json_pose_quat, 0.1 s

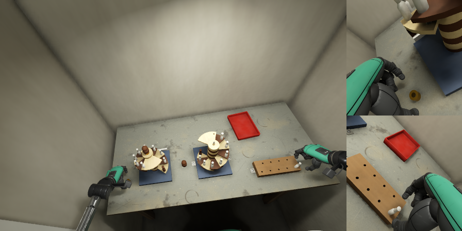R 401 -379 946, -2 4 -100, 96 27 -1, 28, tips 15 17 124, 15 75 125, 6 44 74, -10 40 66, -21 39 59. L 467 449 899, 0 -5 -100, -100 0 0, 42, tips 16 -8 124, 15 -85 125, 6 -44 74, -10 -40 66, -22 -39 59. Base. Camera 158 139 1741, 62 2 -79, -11 -99 -12
{"right": {"position": [0.401, -0.379, 0.946], "rotation": [0.021, -0.605, -0.796, -0.010], "gripper": 0.028, "thumb": [0.015, 0.017, 0.124], "index": [0.015, 0.075, 0.125], "middle": [0.006, 0.044, 0.074], "ring": [-0.010, 0.040, 0.066], "little": [-0.021, 0.039, 0.059]}, "left": {"position": [0.467, 0.449, 0.899], "rotation": [0.021, 0.705, -0.708, 0.018], "gripper": 0.042, "thumb": [0.016, -0.008, 0.124], "index": [0.015, -0.085, 0.125], "middle": [0.006, -0.044, 0.074], "ring": [-0.010, -0.040, 0.066], "little": [-0.022, -0.039, 0.059]}, "base": [0.000, 0.000, 0.000]}

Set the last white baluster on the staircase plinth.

{"right": {"position": [0.401, -0.379, 0.944], "gripper": 0.017, "thumb": [0.015, 0.026, 0.124], "index": [0.015, 0.070, 0.125], "ring": [-0.010, 0.040, 0.065]}, "left": {"middle": [0.006, -0.044, 0.075], "little": [-0.021, -0.039, 0.059]}}
